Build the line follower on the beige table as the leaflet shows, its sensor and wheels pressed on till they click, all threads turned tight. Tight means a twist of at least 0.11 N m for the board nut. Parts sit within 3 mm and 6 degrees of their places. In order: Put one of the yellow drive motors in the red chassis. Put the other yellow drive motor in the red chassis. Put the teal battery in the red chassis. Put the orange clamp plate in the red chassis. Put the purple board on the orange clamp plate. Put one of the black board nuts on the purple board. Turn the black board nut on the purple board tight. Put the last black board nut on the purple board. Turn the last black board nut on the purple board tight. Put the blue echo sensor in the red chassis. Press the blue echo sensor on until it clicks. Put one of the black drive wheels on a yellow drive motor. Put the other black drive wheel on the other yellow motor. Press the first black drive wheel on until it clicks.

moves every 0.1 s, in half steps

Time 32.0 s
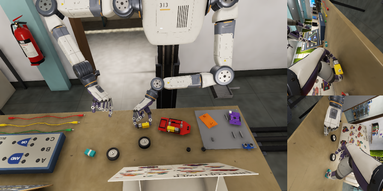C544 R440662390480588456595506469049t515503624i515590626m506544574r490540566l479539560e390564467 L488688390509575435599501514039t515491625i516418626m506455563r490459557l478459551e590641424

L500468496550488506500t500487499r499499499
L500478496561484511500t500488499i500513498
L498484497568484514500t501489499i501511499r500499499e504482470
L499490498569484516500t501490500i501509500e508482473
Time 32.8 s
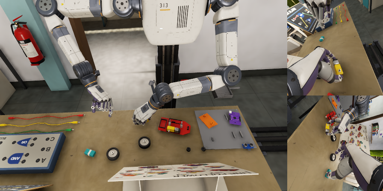C544 R440662390480588456595506469049t515503624i515590626m506544574r490540566l479539560e390565467 L488685392496599511594500534040t515492624i515418626m506455564r490457556l478458551e592636416

L503506498565484525500t500487499i500512499l501500500
L503510498564484528500t501486499i501513499m500500499r500499499l500500499
L502512499560484528500t501489500i501512499
L503520501551484526500t501490500i501510499
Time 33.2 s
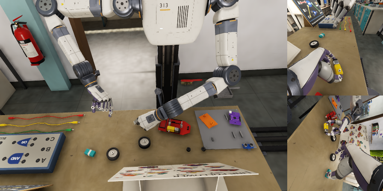C544 R440662390480588456595506469049t515503624i515590626m506544574r490540566l479539560e390564467 L488686393473580553589500546040t515491624i515418625m506455563r490457556l478458551e593637418

L503524501536488519500t501492500i501509500
L503522501520494512500t500492500
L500512500t500491500
Lt500487499i500512499
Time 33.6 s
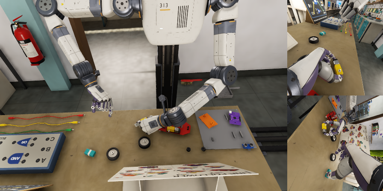C544 R440662390480588456595506469049t515503624i515590626m506544574r490540566l479539560e390564467 L488689393465571561587500549040t515492625i515418626m506455563r490457556l478458551e591640421

L500500500500500500500t501484499i501514498
Li501515498
Lt501485499i501514498
Lt501487499i501512499
Lt501490499i501510499
L500504500i501509499
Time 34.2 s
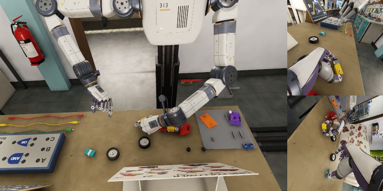C544 R440662390480588456595506469049t515503624i515590626m506544574r490540566l479539560e390564467 L488689393465571561587500549040t515491624i515418625m506455563r490457556l478458551e591640421

L500506500t501491500
L498508501t500492500i500507500
L498508501t500493500m500500501r499500501l500500501
L500506500i500506500r500501501
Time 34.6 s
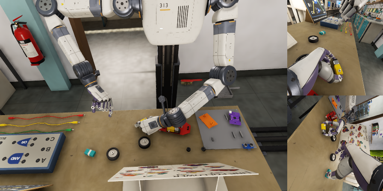C544 R440662390480588456595506469049t515503624i515590626m506544574r490540566l479539560e390564467 L488691393465571561587500549040t515491624i515418626m506455563r490457556l478458551e590640422

L502504499t501490500i501509500
Lt501488499i501511499
L500502500i501512499m500500499r500499499l501500499
Lt501488500i501513499
Lt501489500i501512499
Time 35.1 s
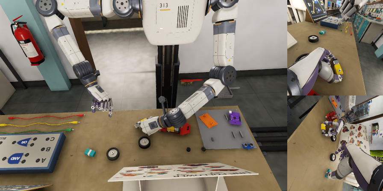C544 R440662390480588456595506469049t515503624i515590626m506544574r490540566l479539560e390564467 L488691393465571561587500549040t515491624i515418626m506455563r490457556l478458551e590640422

Lt501490500i501510499
Lt500495500i500505500
Lt500500499i500499500
Lt500502500i500498500
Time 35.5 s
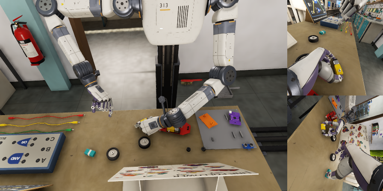C544 R440662390480588456595506469049t515503624i515590626m506544574r490540566l479539560e390564467 L488691393465571561587500549041t515492624i515417626m506455563r490457556l479458551e590640422

Lt500504500i500496500
Lt500509500i500490500m500501503r500501502l500501501
Lt500507500m500501507r500502505l501503503
Lt500504500m500502507r500501504l500502505
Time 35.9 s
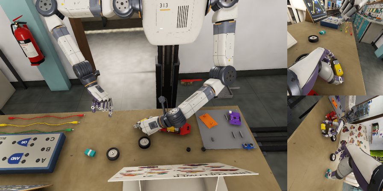C544 R440662390480588456595506469049t515503624i515590626m506544574r490540566l479539560e390564467 L488691393465571561587500549053t515500624i515407626m506456567r490458559l479461553e590640422

Lm500500506r500503504
Lm500500505r500502504l500500503
hold
Ll500500502
L500498500m500500501r500500502l500500502
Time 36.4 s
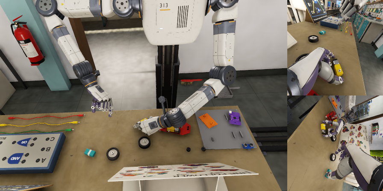C544 R440662390480588456595506469049t515503624i515590626m506544574r490540566l479539560e390564467 L488691393465571561587500549053t515500624i515407625m506457574r490460564l478461557e590640422

L502494499493500495500
L501486497479500487500l501500502
L500482500461500476500r500499501
L497478506447500470500
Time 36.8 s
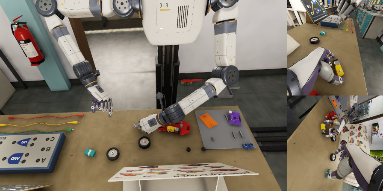C544 R440662390480588456595506469049t515503624i515590626m506544574r490540566l479539560e390564467 L488689393472581552587499549053t515500624i515407625m506457574r490460565l479461559e593639420

L494480515437500466500
L488482520434502464500
L487490521433500462500
L485496522430500461500
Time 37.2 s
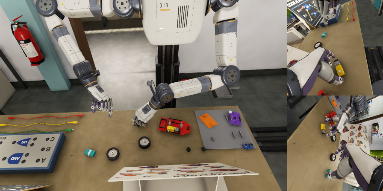C544 R440662390480588456595506469049t515503624i515590626m506544574r490540566l479539560e390565467 L487687394494599512587499549053t515500624i515406625m506457574r491460566l479461560e592639420

L488504523430500461500
L488510523432500460500
L490516519433500462500
L492522514435500463500
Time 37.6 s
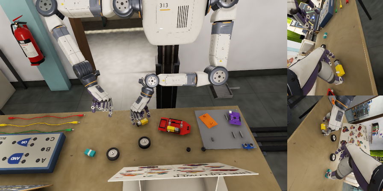C544 R440662390480588456595506469049t515503624i515590626m506544574r490540566l479539560e390564467 L486688397519593467587500550053t515500624i515406625m506457574r491460566l479461560e581642426

L496524509442500466500e448512543
L499520503453500474500e460516550
L502514499470502483500e478514542
hold
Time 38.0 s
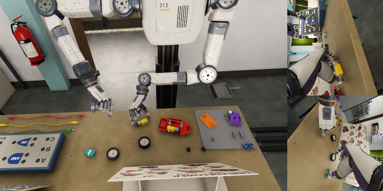C544 R440662390480588456595506469049t515503624i515590626m506544574r490540566l479539560e390565467 L486691397534573440587500549053t515500624i515406625m506457574r491460566l479461560e573644434

hold
hold
L500502500500500500500
hold
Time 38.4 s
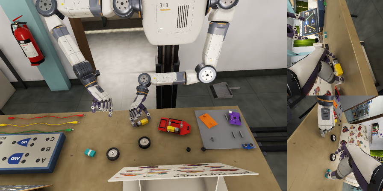C544 R440662389480588456595506469049t515503624i515590626m506544574r490540566l479539560e390564467 L486691397534571439587500549053t515500624i515406625m506457574r491460566l479461560e573645435

hold
Lt500494500i501505500
Lt500498500i501501500
Lt500493501i501506501m500500499r500500499l500500499
Lt500496500i500505500m500500501r499500500l499500500
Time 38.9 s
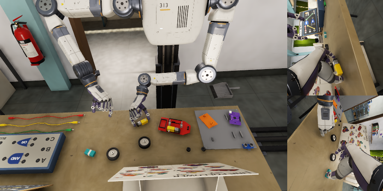C544 R440662390480588456595506469049t515503624i515590626m506544574r490540566l479539560e390564467 L486691397534571439587500549047t515495625i516411626m506457574r491460566l479461559e573645435

Li500504500l499500500
Lm500500501r500500501l500500501
Lt500497500i500503500l501500500
Lt500497500
Lt499500500i499500500
Lt500495500i500505500m500500499r500500499l500500499
Lt500489499i500510499m500500497r500500497l500500497
Lt501486499i501514499l501500497
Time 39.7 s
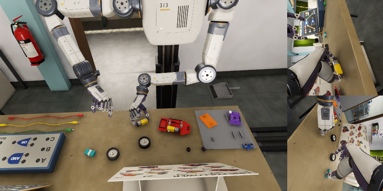C544 R440662390480588456595506469049t515503624i515590626m506544574r490540566l479539560e390564467 L486691397534571439587500549038t515490624i515416626m506457573r490460564l479461558e573645435

Lm500500497r500500497
Lt500485499i501515499m500500497r500500497l501499497
Lm500500497
Li501514499m500500497r500500497
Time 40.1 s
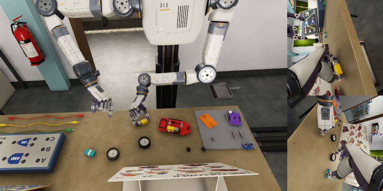C544 R440662390480588456595506469049t515503624i515590626m506544574r490540566l479539560e390564467 L486691397534571439587500549038t515490625i515417626m506457569r491460561l479460555e573645435

Lt501487499i501513499m500500497r500500497l500500498
Li501512499m500500497l500500498
Lt501488499i501511499m500500497r499499497l500500498
Lm500500497l500499498
